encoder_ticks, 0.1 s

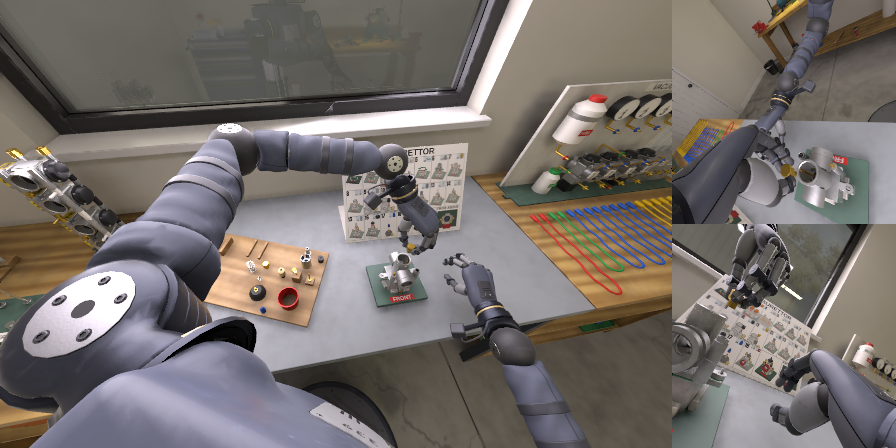R joints 12 28 -37 101 21 -11 18, 562 -52 73, 52 49 -70, 64 31 70, 23, tips 15 28 124, 23 65 125, 6 66 125, -10 41 66, -22 39 59. L joints 87 38 -95 95 114 -55 -47, 503 63 172, 0 0 -100, 7 100 0, 10, tips 15 -34 124, 24 -59 125, 5 -58 125, -10 -43 56, -22 -42 50. Torso joints 720. Base. Head 32 48. Camera 117 42 630, 56 36 -74, 54 -84 0
2188,2372,1630,3195,2290,1920,2247,23,15,28,124,23,65,125,6,66,125,-10,41,66,-22,39,59,3040,2484,963,3129,3340,1423,1517,10,15,-34,124,24,-59,125,5,-58,125,-10,-43,56,-22,-42,50,720,0,0,2048,2417,2594

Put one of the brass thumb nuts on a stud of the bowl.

2187,2371,1627,3188,2289,1928,2248,23,15,28,124,23,65,125,6,65,125,-10,41,66,-21,39,59,3009,2418,945,3058,3344,1447,1472,0,17,-51,118,22,-50,123,5,-51,122,-10,-44,56,-22,-42,50,724,0,0,2048,2417,2594
